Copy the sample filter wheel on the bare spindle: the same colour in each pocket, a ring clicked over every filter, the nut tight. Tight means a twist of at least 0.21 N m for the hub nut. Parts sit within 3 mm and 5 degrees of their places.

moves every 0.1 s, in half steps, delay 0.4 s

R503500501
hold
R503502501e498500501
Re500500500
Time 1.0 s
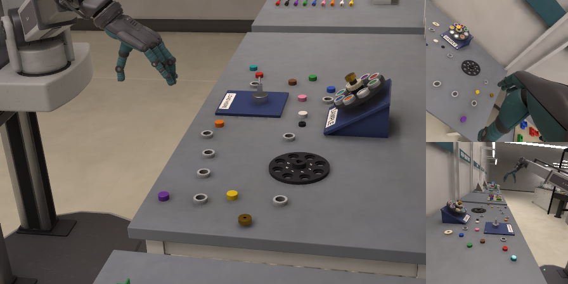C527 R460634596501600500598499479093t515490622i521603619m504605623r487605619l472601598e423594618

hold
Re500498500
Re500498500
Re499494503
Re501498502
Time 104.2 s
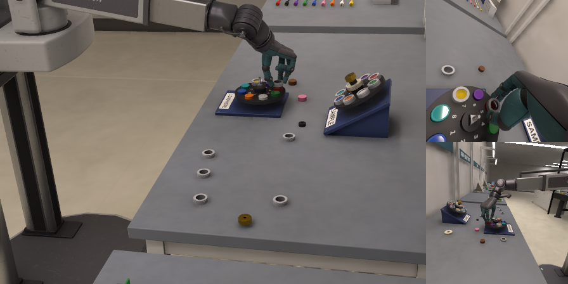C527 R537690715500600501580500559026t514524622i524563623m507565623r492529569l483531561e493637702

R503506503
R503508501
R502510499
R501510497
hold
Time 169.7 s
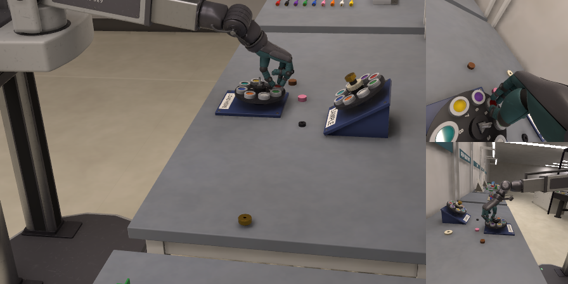C527 R536691716501600500595500531008t515536621i523558622m506560622r492531577l482532569e487638710

R485510523
R496514506m500502501r499501501l500501502
R502518499i500501500
R502518499
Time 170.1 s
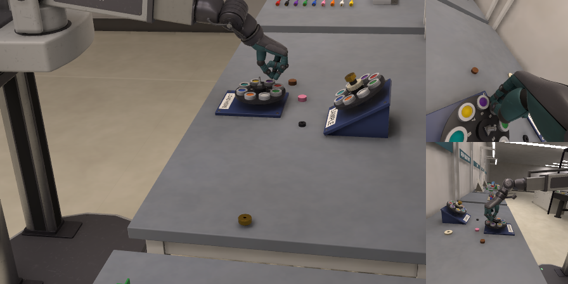C527 R533688721500600500595500530000t516545618i523554621m506555620r492530574l483531565e484635714

R502520499l500501502
R500524500
R499524498t500500501
R499520498
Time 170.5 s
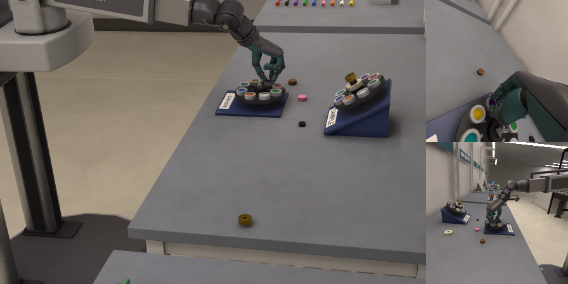C527 R531691724500600500595500530010t515535622i524560622m506560623r491532578l482532569e482637717

R501504497
R497488499
R482480504
R465482508
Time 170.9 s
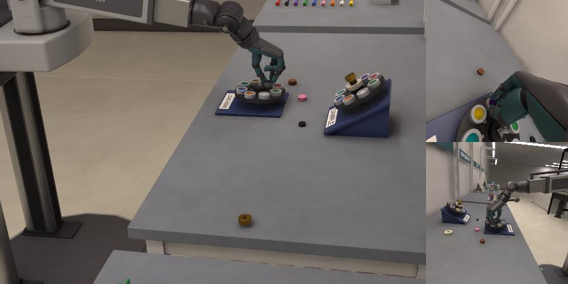C527 R531691724501600500595499530010t515535621i524560622m506560622r491532578l482532570e482638717

R455492510
R458500509
R474502505
hold
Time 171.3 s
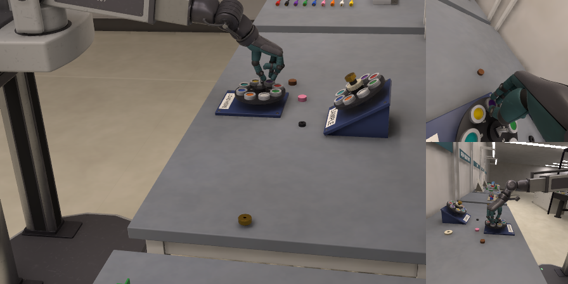C527 R529689724500600500595500531010t515535622i524560622m506560623r491532578l482532570e480636717

hold
hold
hold
R501508497
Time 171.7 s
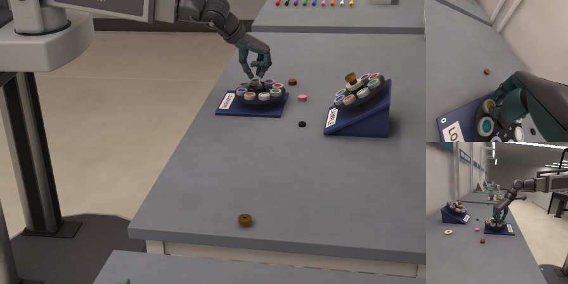C527 R521688727500600500595500530011t515535622i524560622m506560623r491532578l482532570e472635719

R499514498
R499518498
R501520497
R501522497
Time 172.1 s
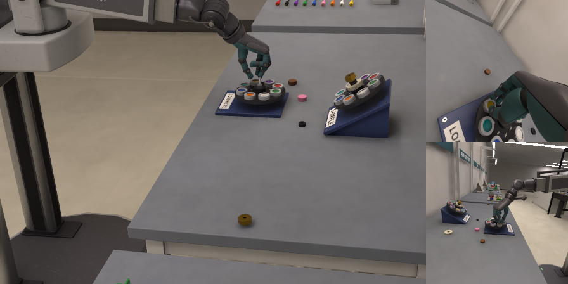C527 R521688727500600500595500531011t515535622i524560622m506560623r491532578l482532570e472635719

R499524498
R499524498t500501499
R501520497
R501504497
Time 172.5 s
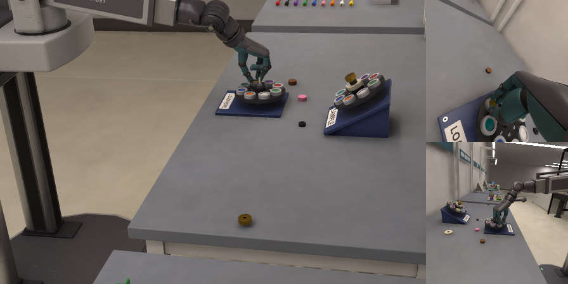C527 R521691726501600500595499530010t515534622i524560622m506560622r491532578l482532570e472637719

R498486494m500502502
R483480487t500501500m500502502
R467484480
R461494474
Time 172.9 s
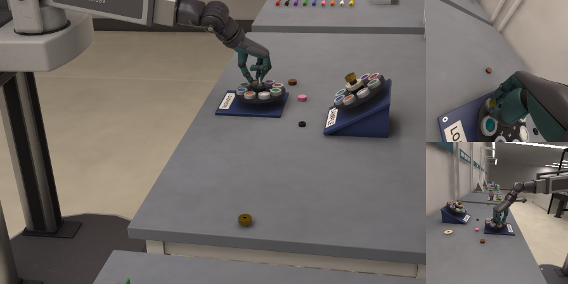C527 R521691727501600500595499531011t515534622i524560622m506559621r491532578l482532570e472637719

R465502474m500499499
R479508484
R493514492
R499520498
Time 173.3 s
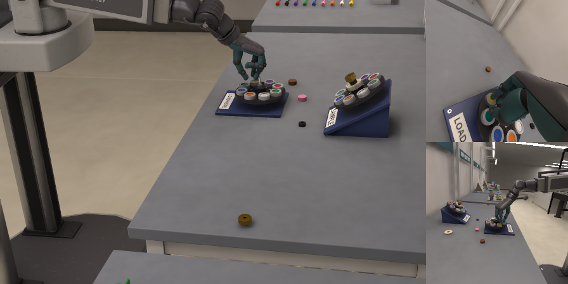C527 R517688724500600500595499530011t515535622i524560622m506561624r491532578l482532570e468635718

R500520500
R502520499
R502524499
Rm500502502
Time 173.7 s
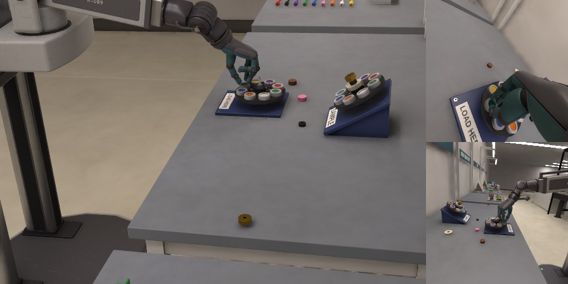C527 R513690721500600500595500531010t515535622i524560622m506560623r491532578l482532570e464636715

R499520498
R499510498t500503499i499498499m500503502
R499500498t501508498i499496499m500501501r501499496l501500498
R499498498t501509497i499495499l502499496
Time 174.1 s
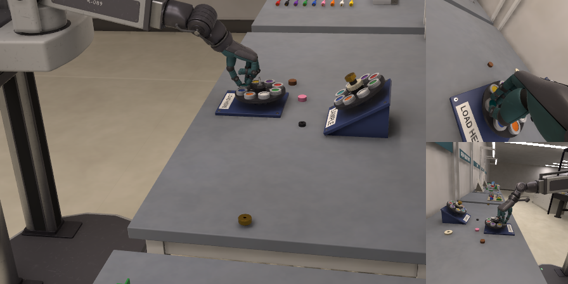C527 R513692721501600500595499530010t515534622i524560622m506558621r491532578l482532570e464637715

Rt501513495i499494498m500497499r500499496
Rt501513495i499495499r500499496l501499496
Rt500508497i500499500m500497499r500499496l501499496
Rt500501500i500501500m500500501r500499496l501499496
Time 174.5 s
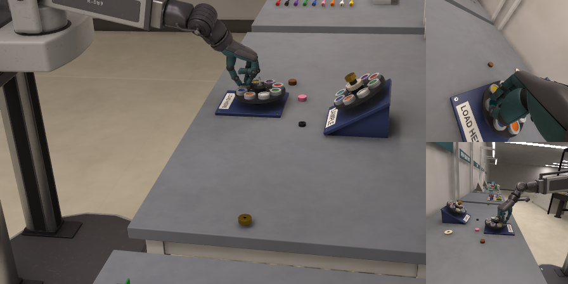C527 R513691721501600500595499531008t515536622i523558622m506560621r491532577l482532569e464637715

Rt499490503i501505501m500504502r500501503l499502506
Rt499490503i501505501m500504502r500501503
R504500499m501505503l499502507
R503502497t500495502m501504502r500500502
R501502496t500498501m501505502
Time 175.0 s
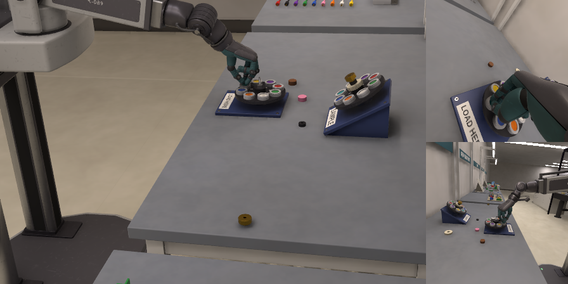C527 R512691721500600500595500531000t516545618i523555621m506556621r492530572l484530563e464637715

R499498496
R501490496t500501500m500505502
R501488497m500502501
Rm500498500
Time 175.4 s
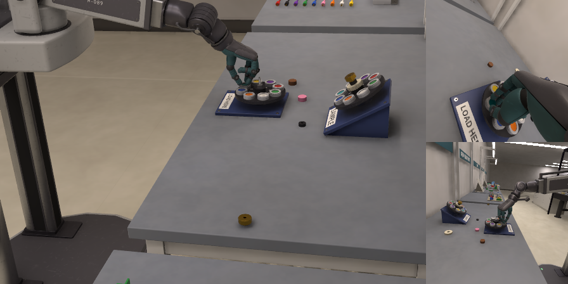C527 R513691721500600500595500531009t515535621i524560622m506558622r492531576l482532569e464636715

Rm500497499
hold
hold
R515472499500502500500t500497500i500503501m500503500
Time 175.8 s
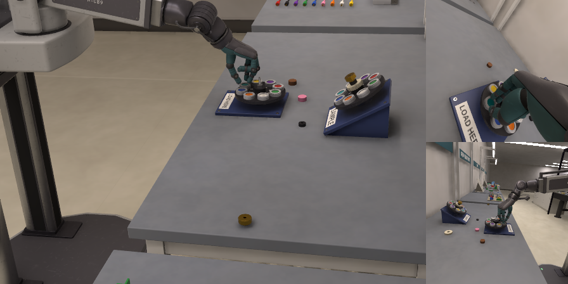C527 R512689721500600500595500531012t515535622i524560622m507563624r492531578l482532570e464635715

R532444499500504500500t500493500i500507501m500507500
R561438499500508500500t500490500i500509500m500510500
R589452500500512500500t500489500i500510500m500511500
R604472501500514500500t500489500i500510500m500511500
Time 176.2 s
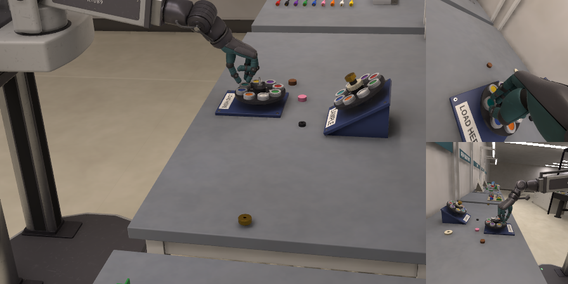C527 R513689721500600500595500530010t515535622i524560622m507560623r492531578l482532570e464635715

R604490501500514500500t500489500i500511499m500510500
R602498499500514500500
R601502502499514498500
R599502503499514498500
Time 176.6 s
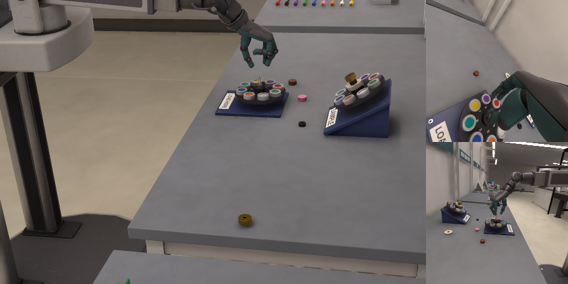C527 R527677721500600500597500524032t515524622i524571624m507572623r492531578l482532570e474626716

R598502501499514498500
R600502500499514498500
R597502499499514498500
R596502501499514498500
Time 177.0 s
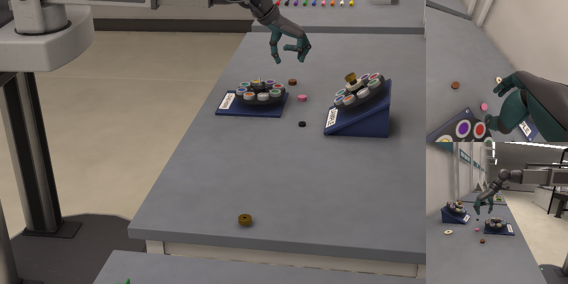C527 R548676722499600500599501514050t515515622i524580623m507580623r492531578l482532570e495625718

R596506501499514498500
R594522500499512498500
R587540500501512497500
R572564500501510497500
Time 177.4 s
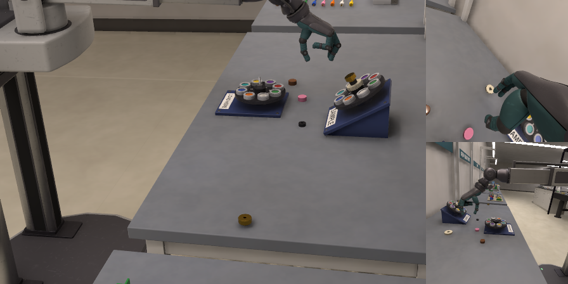C527 R569676722499600500600501504050t515515622i524580623m507580623r492531578l482532570e515625720

R555578499499508498500
R532576499
R515564499499502498500
R501538497
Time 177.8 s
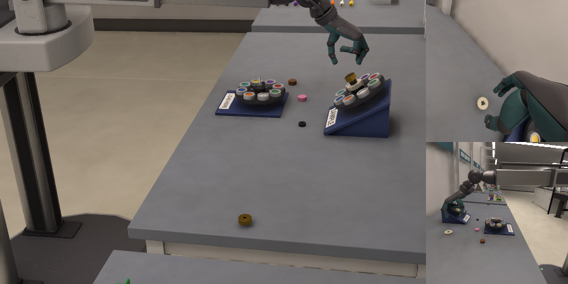C527 R588682723499600501600501495050t515515622i524580623m507580623r492531578l482532570e534629722

R499514498
hold
hold
hold
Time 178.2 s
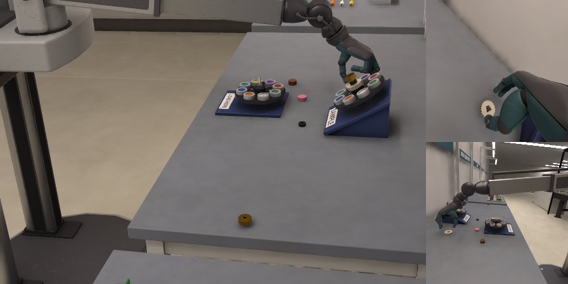C527 R595696723500600500600500492050t515515622i524580623m507580623r492531578l482532570e542642723

hold
R500512494500502500500
R500522489
R500526489
R500524494
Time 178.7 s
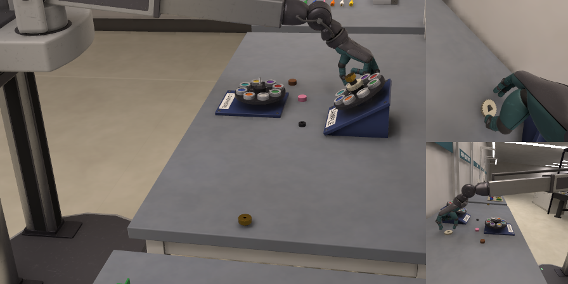C527 R594697723500600500600500492050t515515622i524580623m507580623r492531578l482532570e542644723

R499520498
R500514500
hold
R499502498
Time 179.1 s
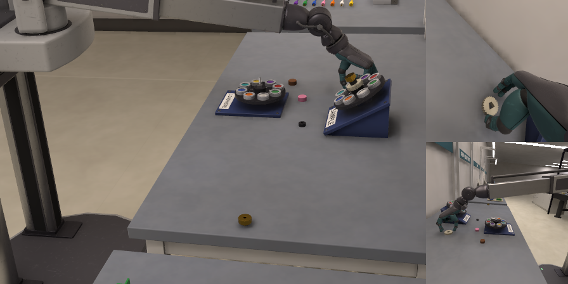C527 R594701721500600500600500491050t515515622i524580623m507580623r492531578l482532570e542647722

hold
hold
Rt500503500i500497500m500498500
Rt500506500i500494500m500494500
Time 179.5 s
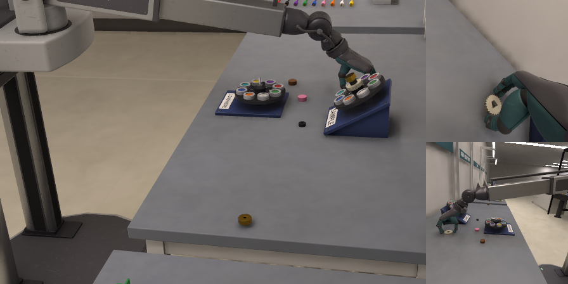C527 R594704721500600500600500491050t515515622i524580623m507580623r492531578l482532570e542650722

hold
Rt500503500i500495500m500494500
Ri500496500m500494500
Rt500496500i500496500m500494500
Rm500499499
Ri500496500
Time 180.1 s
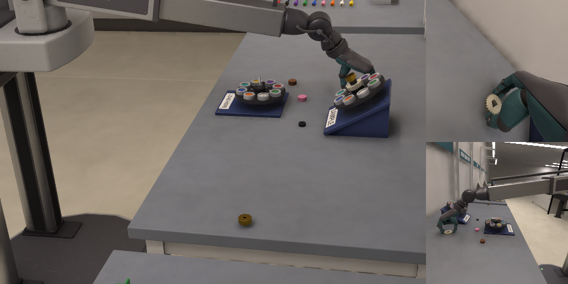C527 R594704721500600500600500491040t515520622i524575623m507575623r492531578l482532570e542650722

hold
Ri500496500
Rt501505499i499500500m499499500
Rt501509499i499499500m499497500r500499497l501500498
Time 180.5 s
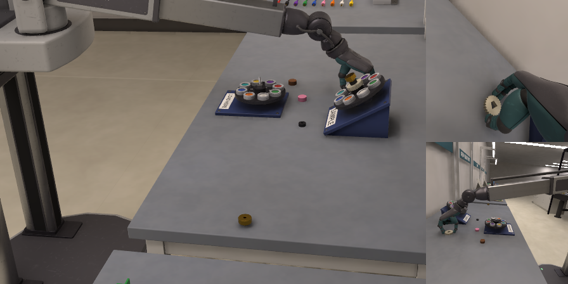C527 R594704721500600500600500491040t515516622i524571623m507571623r492531578l482532570e542650722

R499494498t501509499r500499496l501499496
R499470498i500496499m500497499r500499496
R497440499500502500500i500494499m500496499r500499496l501499496
R487412498500506500500t500506499r500499496l501500496
R471396496500514500500r500499496
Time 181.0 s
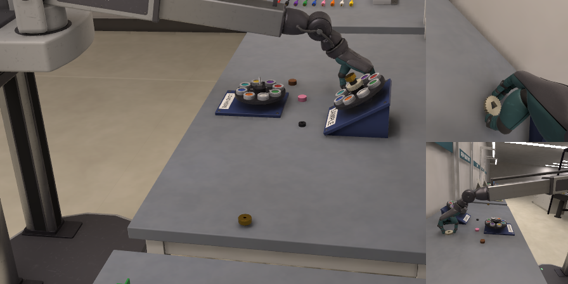C527 R594704721500600500600500491038t515517622i523571623m506571622r492531577l482532570e542650722

R448406491501524502500
R428428490501532502500t500507499m500498500r500500497l501500499
R416456490500538500500
R409478488500542500500
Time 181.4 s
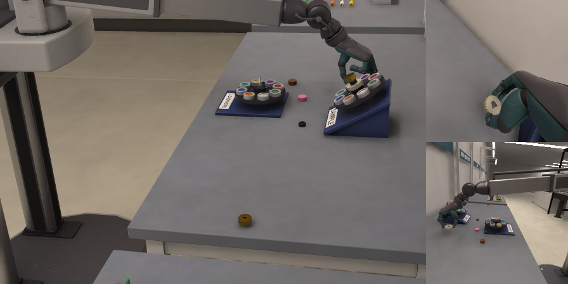C527 R593693721500600500599500489037t515518622i524570623m506570622r492530572l483531564e540640723

R404494488500544500500m500497499r499500497
R400500489499546503500
R396502489499548503500
R391502486499550503500
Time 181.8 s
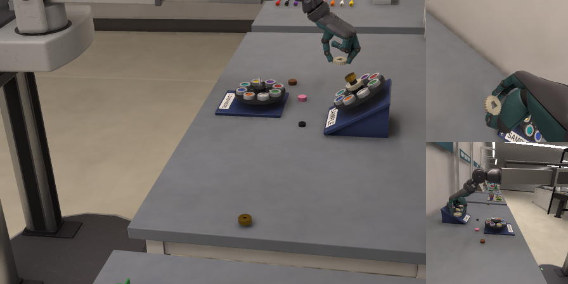C527 R579677719500600500595500468037t514518622i524570623m506570623r492529570l483531562e527626727

R386502486501552502500
R385502486499552503500
R393506487499548503500
R407514489499542503500
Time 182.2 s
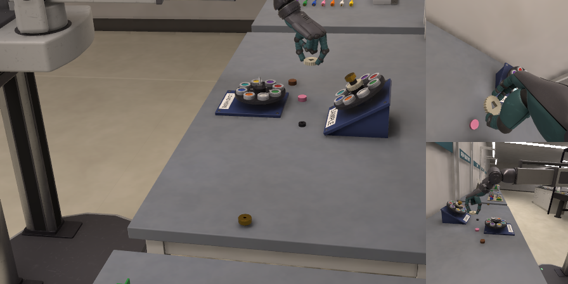C527 R558676717501600500579500439037t514518622i524570623m506570623r492529569l483531561e509625732

R428524490501534502500
R453528494501524502500
R477520495
hold
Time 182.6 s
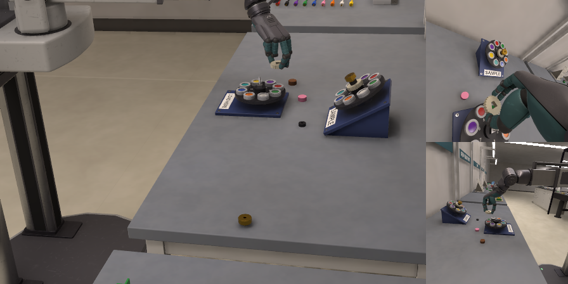C527 R535676715501600500552500415037t514518622i524570623m506570623r492529569l483531561e492625737

hold
hold
R501502497
R502504495
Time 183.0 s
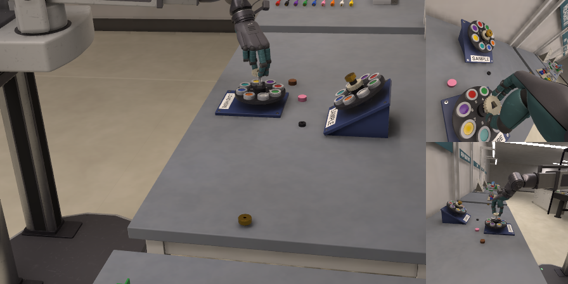C527 R524681713501600500536500407037t514518622i524570623m506570623r492529569l483531561e485629738

R502510495
R501518497
R501524497
R501524497
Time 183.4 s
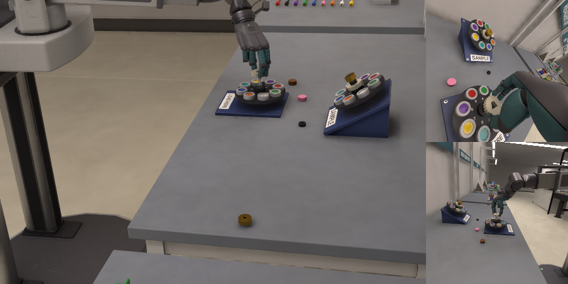C527 R524681713500600500536500407037t514518622i524570623m506570623r492529569l483531561e486629738

R501522497
R500520500
R500518500
R501514497t502507499l501500500
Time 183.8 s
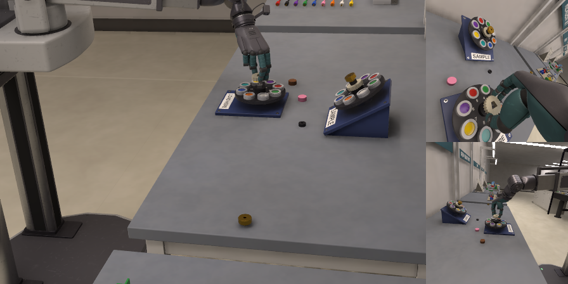C527 R524684713500600500536500407037t514518622i524570623m506570623r492529569l483531561e486632738

R501508497
hold
hold
Rt500505499i499497499m500498499r500500499
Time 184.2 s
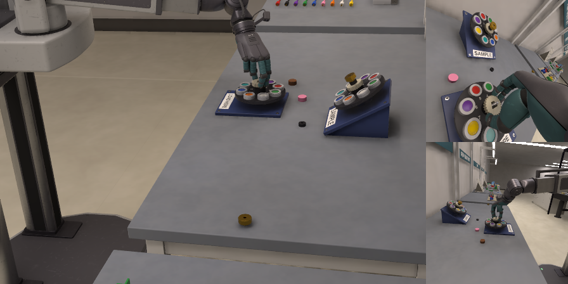C527 R524689713500600500536500407037t514518622i524570623m506570623r492529569l483531561e486635738

R502500499500498500500t500502500i500499500m500499500l500500501
Rt500499500i500501500m500501500r499500500l500500501
R499500498500500500500r499500500l501500500
Rt500499500i500501500m500501500r500500499l501500500
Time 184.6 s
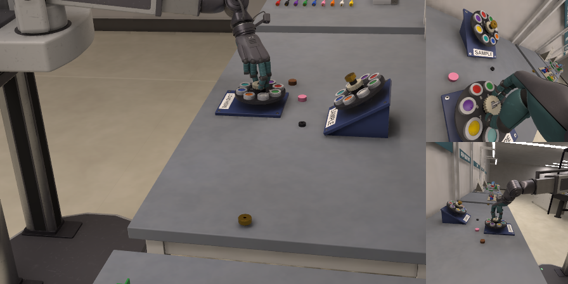C527 R524690713500600500536500407037t515518622i524570623m506570623r492529568l483531561e486636738

Rt500499500i500501500m500501500r500500499
R502498499t500497500i500503500m500503500
R502492499t500496500i500507500m500507500r500500503l500500502
R501466497t500498500i500507500m500507500r500501506l500501504
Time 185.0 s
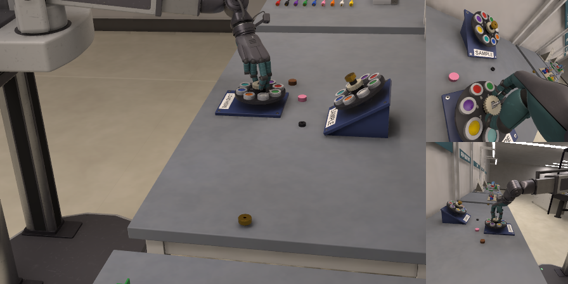C527 R524690713500600500537500407040t515517622i524571623m506571623r491529569l482531561e486636738

R505440492t500501500r500501507l500501505
R524438461500502500500r500502505l500501505
R548454427m500501500r500501504l500501506
R565476402501502502500l500501505
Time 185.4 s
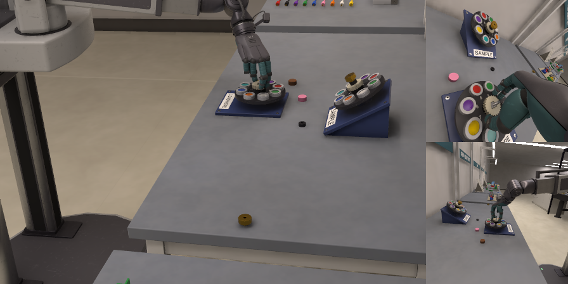C527 R524689713500600500537500407045t515514622i524575623m506574623r492529569l482531561e486636738

R571494391500502500500l500501502
R569520396l500500502
R562544406497502499500l500500501
R546566428
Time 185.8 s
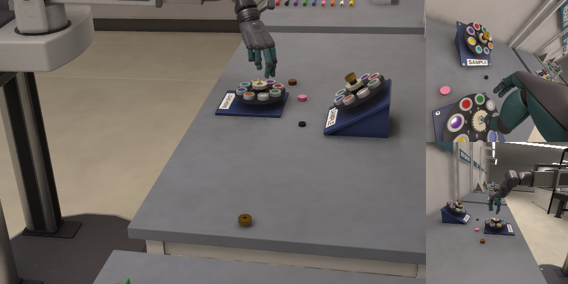C527 R529678706500600500536500407050t515515622i524579623m506579623r492531576l482532567e491626732

R531578451
R518578472
R508564487
R501536497
